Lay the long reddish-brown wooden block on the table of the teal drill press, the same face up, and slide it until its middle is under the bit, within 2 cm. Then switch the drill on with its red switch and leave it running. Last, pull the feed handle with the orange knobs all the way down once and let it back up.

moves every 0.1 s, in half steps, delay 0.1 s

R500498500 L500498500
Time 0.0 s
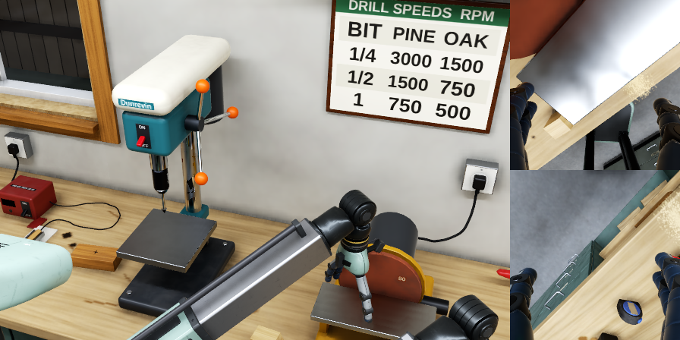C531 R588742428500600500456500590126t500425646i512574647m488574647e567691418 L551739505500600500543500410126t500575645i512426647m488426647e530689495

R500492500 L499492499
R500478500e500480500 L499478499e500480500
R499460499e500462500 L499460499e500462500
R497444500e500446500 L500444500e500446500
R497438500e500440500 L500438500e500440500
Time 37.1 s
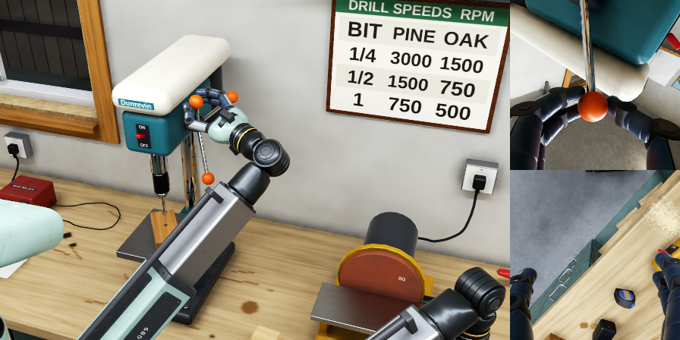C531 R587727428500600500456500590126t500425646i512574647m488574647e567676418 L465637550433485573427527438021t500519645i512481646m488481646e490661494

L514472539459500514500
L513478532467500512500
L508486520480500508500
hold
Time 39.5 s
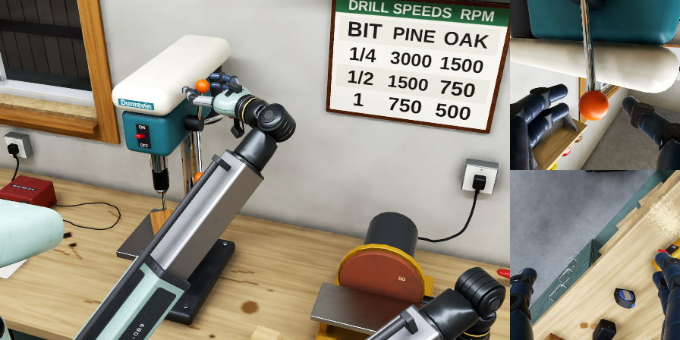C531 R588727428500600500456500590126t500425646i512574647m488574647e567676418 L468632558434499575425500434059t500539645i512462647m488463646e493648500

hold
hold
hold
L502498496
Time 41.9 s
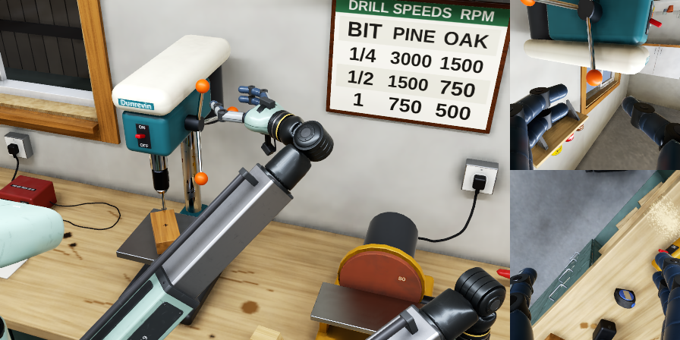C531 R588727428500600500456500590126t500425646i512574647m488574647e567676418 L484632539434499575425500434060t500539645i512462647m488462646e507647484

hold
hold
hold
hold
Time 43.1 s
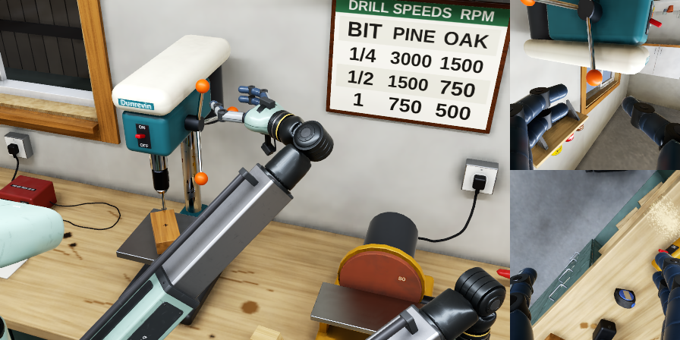C531 R588727428500600500456500590126t500425646i512574647m488574647e567676418 L484632539434499575425500434060t500539645i512462647m488462646e507647485

hold
hold
hold
hold
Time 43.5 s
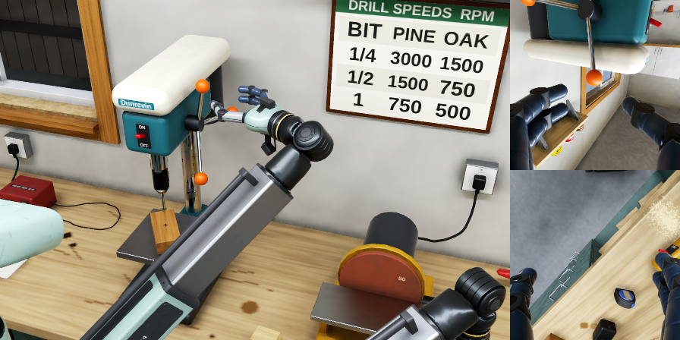C531 R588727428500600500456500590126t500425646i512574647m488574647e567676418 L484632539434499575425500434060t500539645i512462647m488462646e507647485

hold
hold
hold
hold
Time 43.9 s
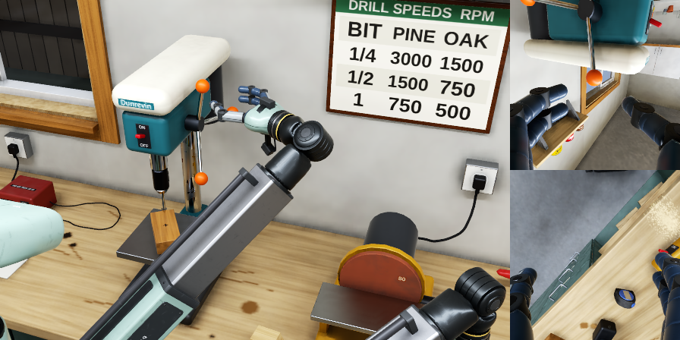C531 R588727428500600500456500590126t500425646i512574647m488574647e567676418 L484632539434499575425500434060t500539645i512462647m488462646e507647485

hold
hold
hold
hold
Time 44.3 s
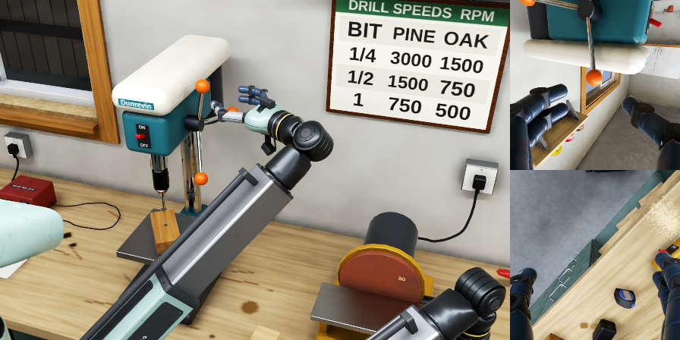C531 R588727428500600500456500590126t500425646i512574647m488574647e567676418 L484632539434499575425500434060t500539645i512462647m488462646e507647485

hold
hold
hold
hold
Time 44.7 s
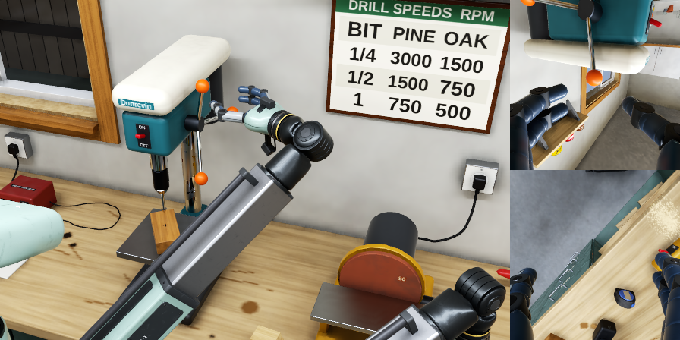C531 R588727428500600500456500590126t500425646i512574647m488574647e567676418 L484632539434499575425500434060t500539645i512462647m488462646e507647485

hold
hold
hold
hold
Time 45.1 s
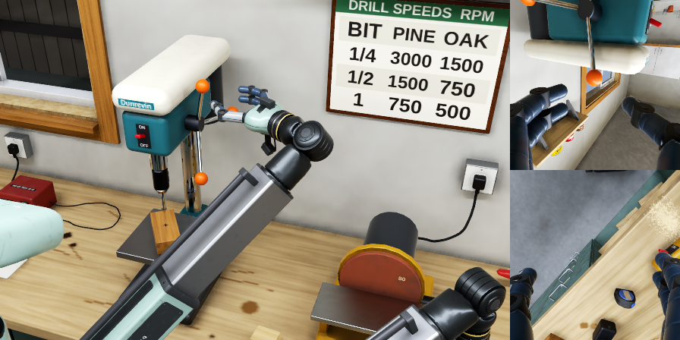C531 R588727428500600500456500590126t500425646i512574647m488574647e567676418 L484632539434499575425500434060t500539645i512462647m488462646e507647485

hold
hold
hold
hold
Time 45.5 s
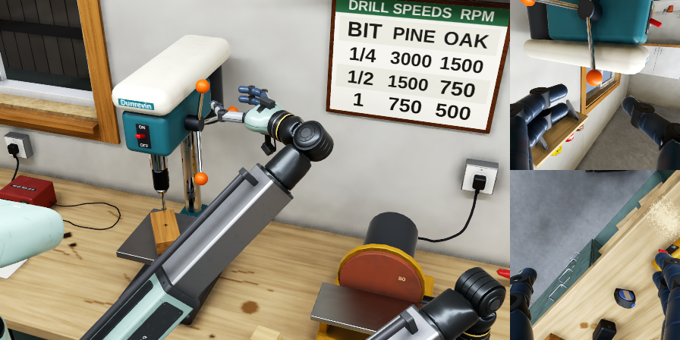C531 R588727428500600500456500590126t500425646i512574647m488574647e567676418 L484632539434499575425500434060t500539645i512462647m488462646e507647485

hold
hold
hold
hold
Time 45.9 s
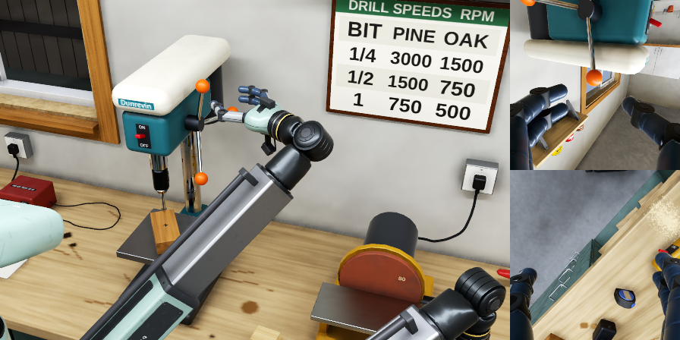C531 R588727428500600500456500590126t500425646i512574647m488574647e567676418 L484632539434499575425500434060t500539645i512462647m488462646e507647485

hold
hold
hold
hold
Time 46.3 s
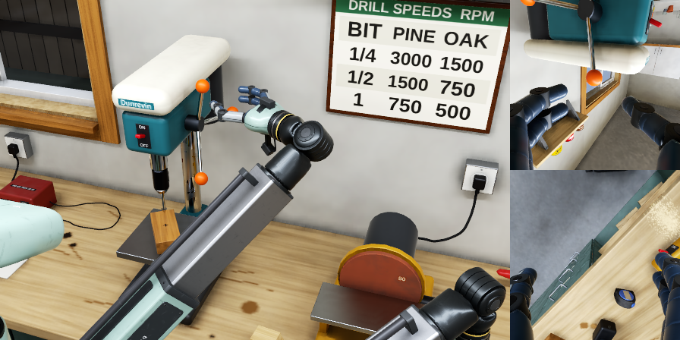C531 R588727428500600500456500590126t500425646i512574647m488574647e567676418 L484632539434499575425500434060t500539645i512462647m488462646e507647485

hold
hold
hold
hold
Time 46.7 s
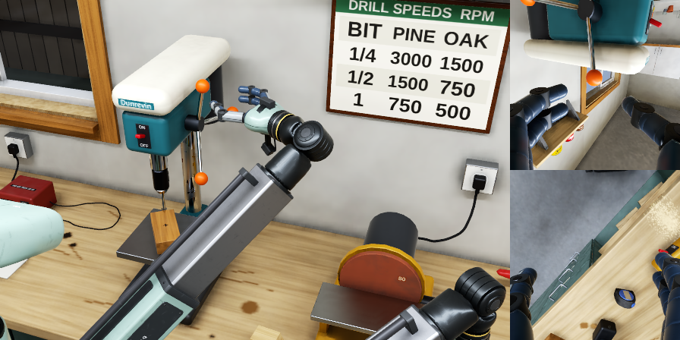C531 R588727428500600500456500590126t500425646i512574647m488574647e567676418 L484632539434499575425500434060t500539645i512462647m488462646e507647485

hold
hold
hold
hold
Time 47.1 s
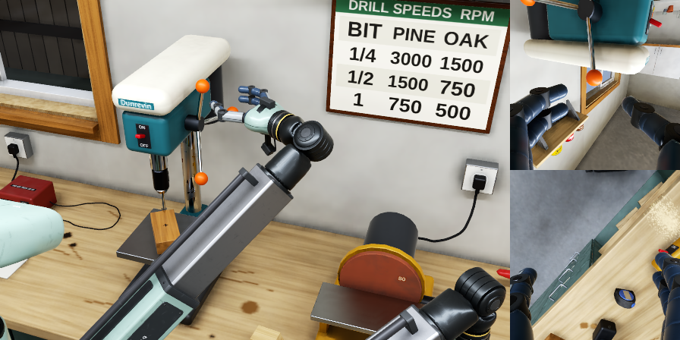C531 R588727428500600500456500590126t500425646i512574647m488574647e567676418 L484632539434499575425500434060t500539645i512462647m488462646e507647485

hold
hold
hold
hold
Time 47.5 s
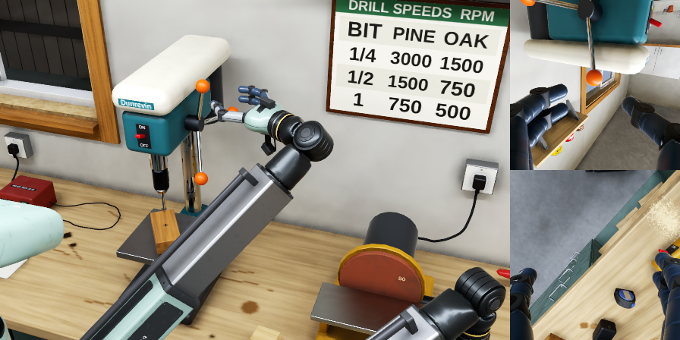C531 R588727428500600500456500590126t500425646i512574647m488574647e567676418 L484632539434499575425500434060t500539645i512462647m488462646e507647485

hold
hold
hold
hold
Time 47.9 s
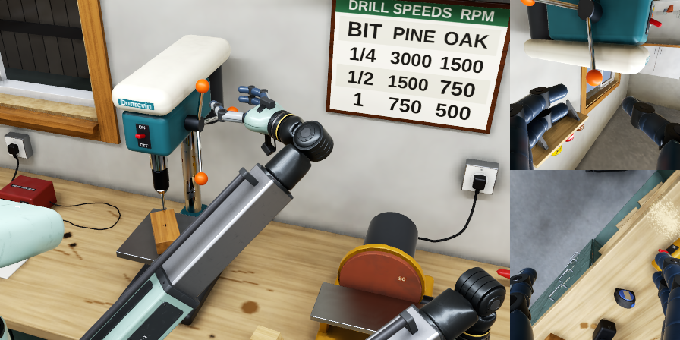C531 R588727428500600500456500590126t500425646i512574647m488574647e567676418 L484632539434499575425500434060t500539645i512462647m488462646e507647485

hold
hold
hold
hold
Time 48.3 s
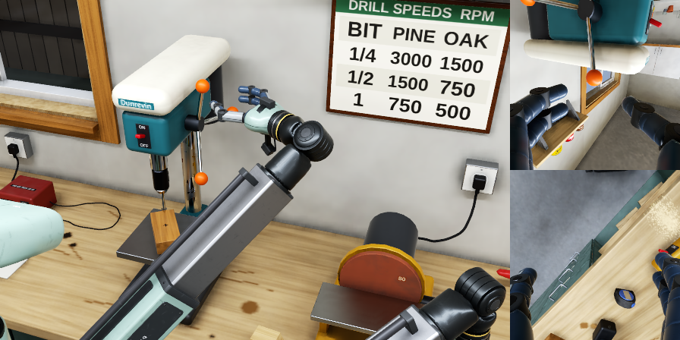C531 R588727428500600500456500590126t500425646i512574647m488574647e567676418 L484632539434499575425500434060t500539645i512462647m488462646e507647485

hold
hold
hold
hold
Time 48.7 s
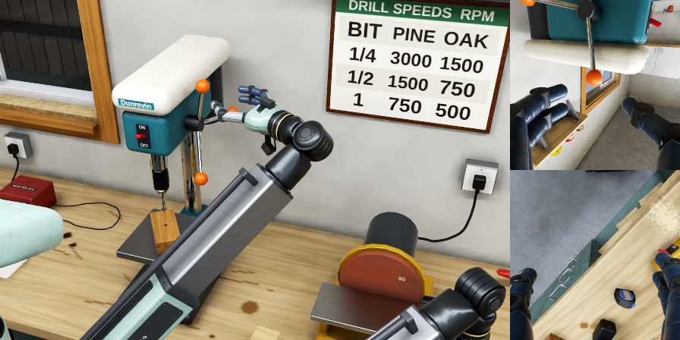C531 R588727428500600500456500590126t500425646i512574647m488574647e567676418 L484632539434499575425500434060t500539645i512462647m488462646e507647485

hold
hold
hold
hold
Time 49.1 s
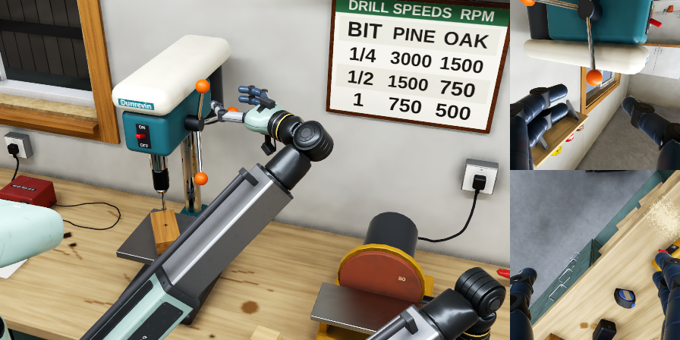C531 R588727428500600500456500590126t500425646i512574647m488574647e567676418 L484632539434499575425500434060t500539645i512462647m488462646e507647485

hold
hold
hold
hold
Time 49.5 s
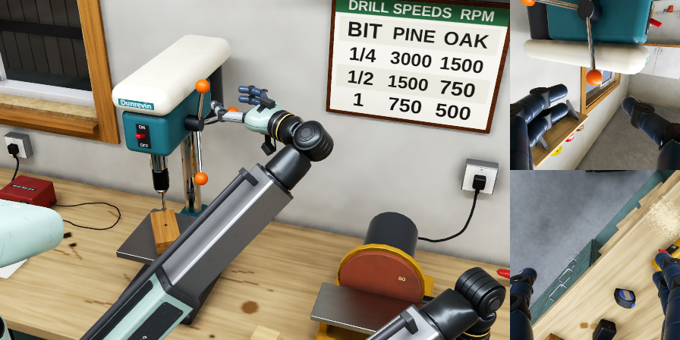C531 R588727428500600500456500590126t500425646i512574647m488574647e567676418 L484632539434499575425500434060t500539645i512462647m488462646e507647485

hold
hold
hold
hold
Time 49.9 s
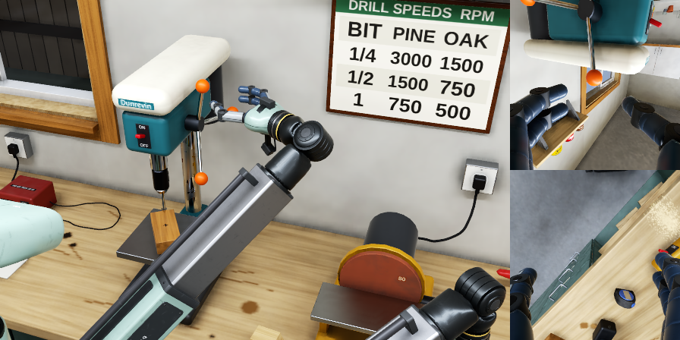C531 R588727428500600500456500590126t500425646i512574647m488574647e567676418 L484632539434499575425500434060t500539645i512462647m488462646e507647485

hold
hold
hold
hold
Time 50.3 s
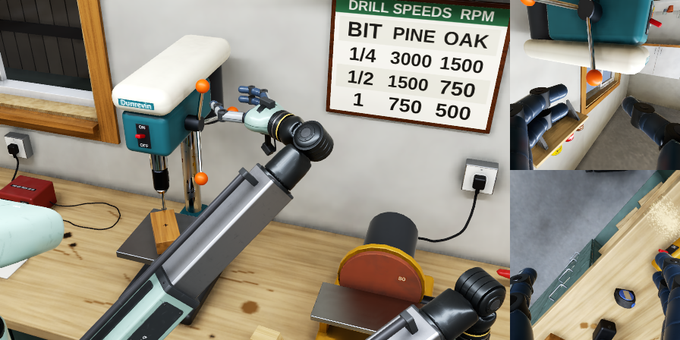C531 R588727428500600500456500590126t500425646i512574647m488574647e567676418 L484632539434499575425500434060t500539645i512462647m488462646e507647485

hold
hold
hold
hold
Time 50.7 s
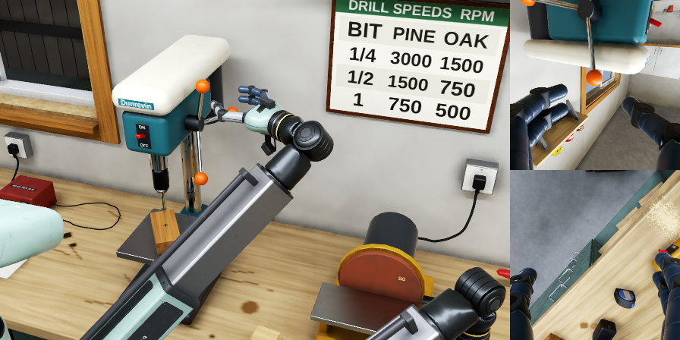C531 R588727428500600500456500590126t500425646i512574647m488574647e567676418 L484632539434499575425500434060t500539645i512462647m488462646e507647485

hold
hold
hold
hold
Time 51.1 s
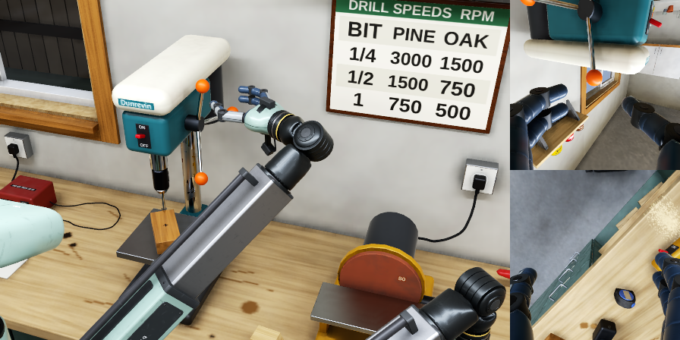C531 R588727428500600500456500590126t500425646i512574647m488574647e567676418 L484632539434499575425500434060t500539645i512462647m488462646e507647485

hold
hold
hold
hold
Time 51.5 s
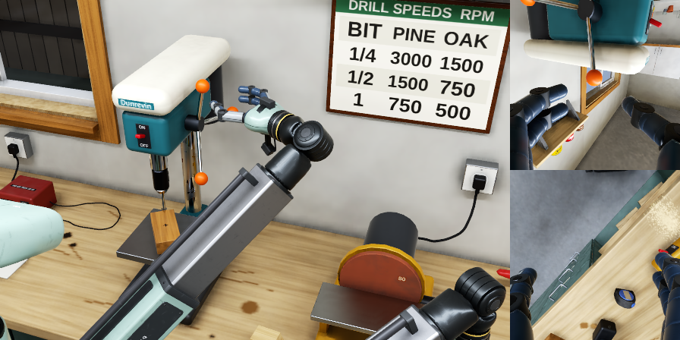C531 R588727428500600500456500590126t500425646i512574647m488574647e567676418 L484632539434499575425500434060t500539645i512462647m488462646e507647485

hold
hold
hold
hold
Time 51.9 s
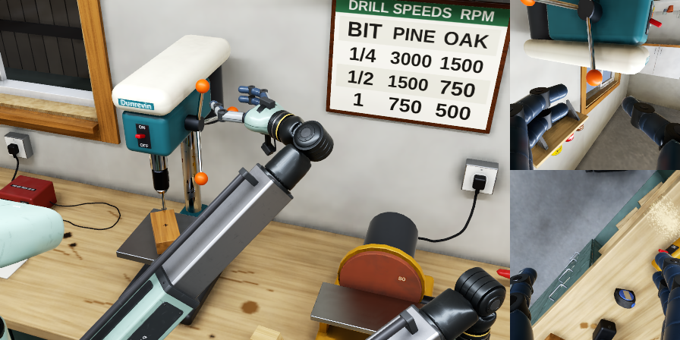C531 R588727428500600500456500590126t500425646i512574647m488574647e567676418 L484632539434499575425500434060t500539645i512462647m488462646e507647485

hold
hold
L497498500t500499500i500501500m500501500
L488498511t500495500i500505500m500505500
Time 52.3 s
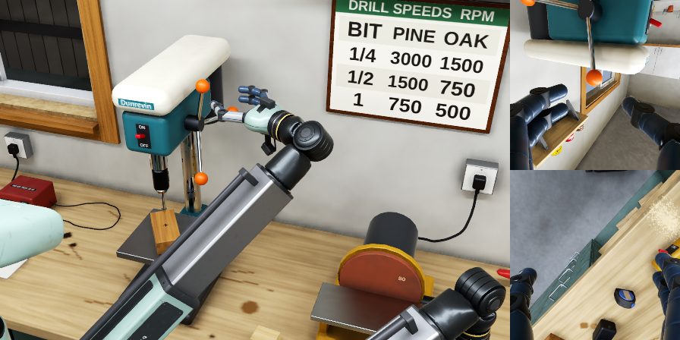C531 R588727428500600500456500590126t500425646i512574647m488574647e567676418 L484632539434499575425500434060t500539645i512462647m488462646e507647485

L475498526
L456498547t500495500i500505500m500505500
L441498563t500496500
L435498571t500499500i500501500m500500501
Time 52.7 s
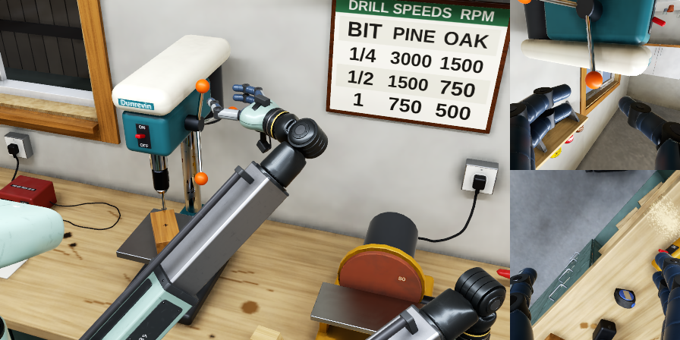C531 R588727428500600500456500590126t500425646i512574647m488574647e567676418 L481632543434499575425500434051t500534645i512466647m488466646e504648488

L438498569i500501500m500501500
L450498555
L463500540
L479498522
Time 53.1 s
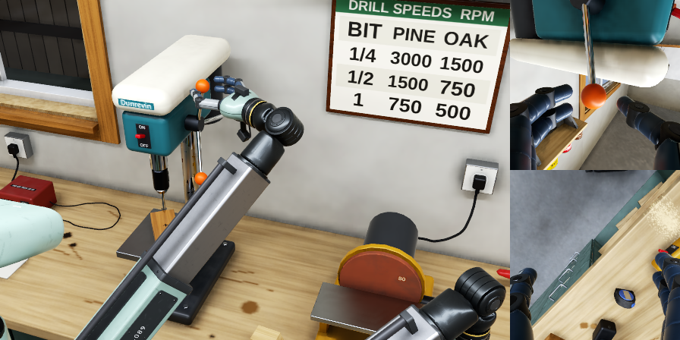C531 R587727428500600500456500590126t500425646i512574647m488574647e567676418 L470632555434500575425500434048t500533646i512468647m488468647e495648498

hold
hold
hold
hold
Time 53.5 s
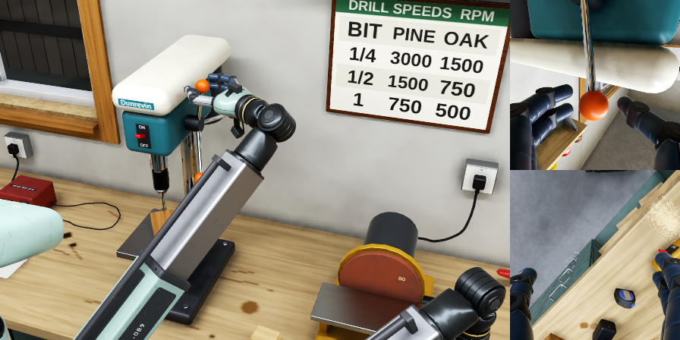C531 R587727428500600500456500590126t500425646i512574647m488574647e567676418 L468632558434500575425500434048t500533646i512468647m488468646e493648500

hold
hold
hold
hold
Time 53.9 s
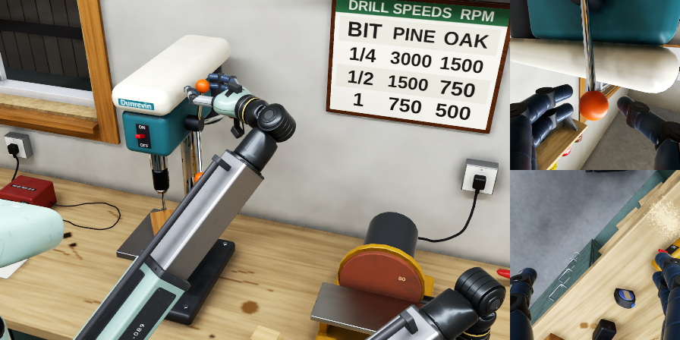C531 R587727428500600500456500590126t500425646i512574647m488574647e567676418 L468632558434500575425500434048t500533646i512468647m488468646e493648500

hold
Lt500494500i500506500m500506500
Lt500488500i500512500m500512500
Lt500488500i500512500m500512500
